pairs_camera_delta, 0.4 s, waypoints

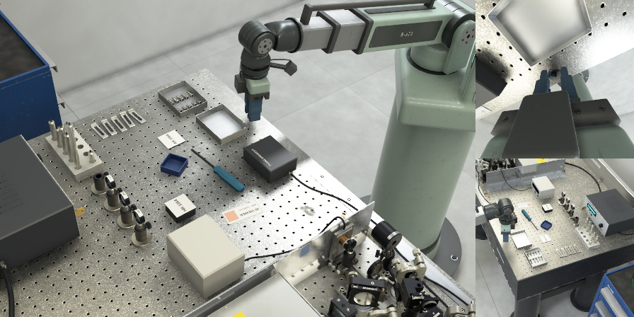R 38 -117 1651, -3 72 69, -28 -67 69, 24. Camera 1985, 2 -72 -69

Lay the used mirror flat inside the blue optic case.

position x=-40 y=+4 z=-49 rotation rx=+0.0 ry=+0.3 rz=+0.3 grip=-24
